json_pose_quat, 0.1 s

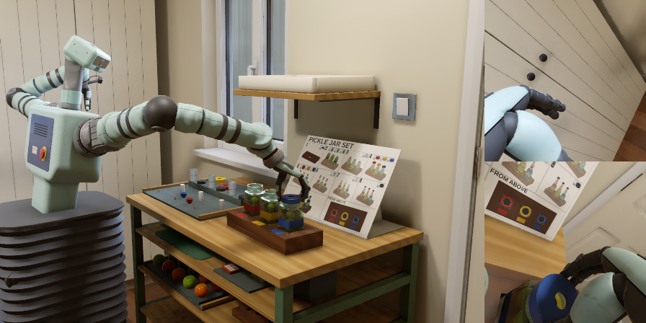R 454 -658 147, 0 0 -100, 78 -63 0, 53, tips 12 7 105, 20 72 105, 5 72 105. L 305 467 346, 0 -1 -100, -41 -91 1, 81, tips 13 10 103, 18 -89 104, 3 -90 105. Base. Camera -529 -1642 525, 62 76 -19, 78 -63 -1
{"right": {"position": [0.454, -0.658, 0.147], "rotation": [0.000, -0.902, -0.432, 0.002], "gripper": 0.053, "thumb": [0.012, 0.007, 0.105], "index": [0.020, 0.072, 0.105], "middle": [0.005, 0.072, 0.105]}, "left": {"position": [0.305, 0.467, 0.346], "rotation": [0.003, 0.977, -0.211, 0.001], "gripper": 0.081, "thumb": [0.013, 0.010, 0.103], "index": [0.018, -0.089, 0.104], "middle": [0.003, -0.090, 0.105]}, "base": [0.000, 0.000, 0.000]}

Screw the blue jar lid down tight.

{"right": {"position": [0.455, -0.658, 0.147], "rotation": [0.002, -0.961, -0.276, 0.003], "gripper": 0.036, "thumb": [0.014, 0.034, 0.100], "index": [0.018, 0.058, 0.104], "middle": [0.005, 0.058, 0.103]}, "left": {"rotation": [0.004, 0.977, -0.211, 0.001]}}
